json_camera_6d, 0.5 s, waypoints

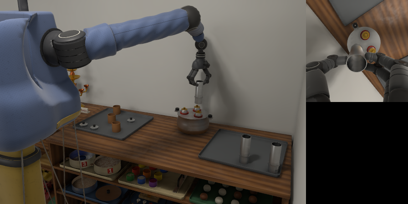R 301 -111 1929, 0 95 32, -89 15 -43, 40, tips 0 -34 159, 15 28 159, -15 27 160. Base. Camera 823, -1 -95 -32
{"arm": {"position": [0.301, -0.111, 1.929], "rotation": [0.457, 0.282, -0.844, -0.890, 0.149, -0.432], "gripper": 0.040, "thumb": [0.000, -0.034, 0.159], "index": [0.015, 0.028, 0.159], "middle": [-0.015, 0.027, 0.160]}, "base": [0.000, 0.000, 0.000]}

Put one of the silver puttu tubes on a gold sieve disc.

{"arm": {"position": [0.301, -0.093, 1.955], "rotation": [0.450, 0.289, -0.845, -0.893, 0.153, -0.423], "gripper": 0.025, "thumb": [0.000, -0.028, 0.157], "index": [0.015, 0.023, 0.158], "middle": [-0.015, 0.023, 0.158]}, "base": [0.000, 0.000, 0.001]}
